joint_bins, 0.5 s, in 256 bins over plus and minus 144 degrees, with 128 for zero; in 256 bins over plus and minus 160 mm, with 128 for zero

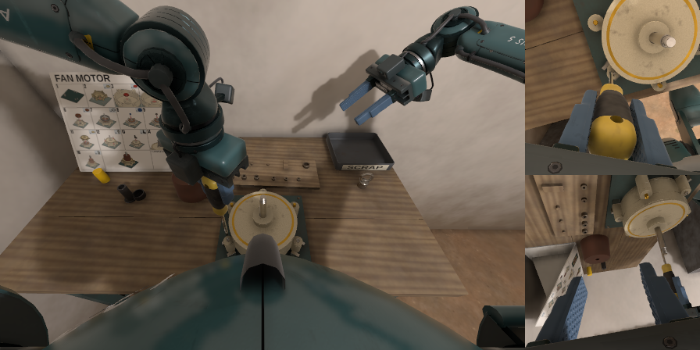R joints 100 49 -97 72 -35 87 97, 507 -205 255, -20 72 -66, -97 -26 1, 52. L joints 135 28 -115 128 -60 66 55, 306 77 222, 3 -2 -100, -50 -86 0, 31. Torso joints 385. Base. Head 0 49. Camera 108 0 490, 66 0 -75, 0 -100 0

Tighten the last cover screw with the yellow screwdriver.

128 128 128 128 128 128 128 121 138 122 119 129 137 121 178 1 128 128 128 128 128 128
